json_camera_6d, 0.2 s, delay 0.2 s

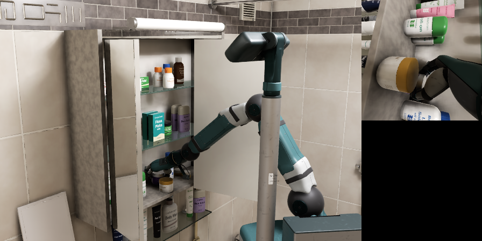R -97 240 1649, -11 55 83, -99 -8 -8, 51, tips 16 14 124, 21 78 125, 4 81 125. Camera 623, 0 -98 -21
{"arm": {"position": [-0.097, 0.240, 1.649], "rotation": [-0.025, 0.831, -0.555, -0.994, -0.081, -0.077], "gripper": 0.051, "thumb": [0.016, 0.014, 0.124], "index": [0.021, 0.078, 0.125], "middle": [0.004, 0.081, 0.125]}}

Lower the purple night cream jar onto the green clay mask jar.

{"arm": {"position": [-0.048, 0.198, 1.633], "rotation": [-0.066, 0.830, -0.554, -0.994, -0.103, -0.037], "gripper": 0.036, "thumb": [0.015, 0.024, 0.123], "index": [0.021, 0.073, 0.125], "middle": [0.004, 0.075, 0.124]}}
